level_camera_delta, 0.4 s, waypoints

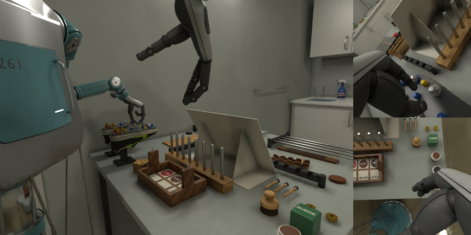R -19 -8 394, -69 65 32, 71 70 10, 96, tips 15 -12 123, 21 106 124, 4 106 125. L -217 202 1049, 0 100 0, -98 0 -21, 12, tips 16 -28 124, 16 -65 125, 7 -43 74. Base. Camera 416, -1 18 98, 100 4 0

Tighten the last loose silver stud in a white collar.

R500500500t500500500i500500500 L495498507500445500499t500500500i500500499m500500500 B500500500
